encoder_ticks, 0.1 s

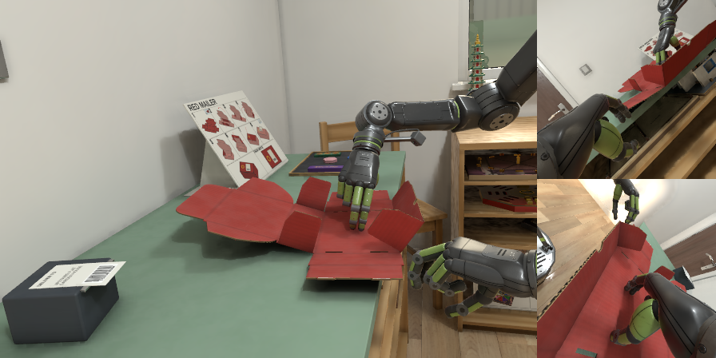R joints 33 29 -42 85 72 -67 -68, 481 -108 798, 20 3 -98, -4 100 2, 77, tips 15 1 124, 24 93 125, 7 93 126, -10 40 66, -22 39 59. L joints -38 25 -9 117 -129 0 142, 329 181 788, 59 -20 -78, -74 26 -62, 42, tips 15 -19 124, 24 -76 125, 6 -75 125, -10 -40 66, -21 -39 59. Torso joints 452. Base. Camera 327 803 1132, 35 -90 -25, -94 -34 -10
2427,2382,1573,3018,2862,1287,1271,77,15,1,124,24,93,125,7,93,126,-10,40,66,-22,39,59,1621,2331,1943,3380,585,2044,3665,42,15,-19,124,24,-76,125,6,-75,125,-10,-40,66,-21,-39,59,452,0,0,2048

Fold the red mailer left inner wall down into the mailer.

2423,2376,1561,3008,2842,1293,1275,62,17,5,125,25,94,125,7,93,126,-10,40,66,-21,39,59,1645,2282,1983,3381,548,2142,3624,30,16,-29,123,24,-71,124,6,-71,125,-10,-40,65,-21,-39,58,451,0,0,2048
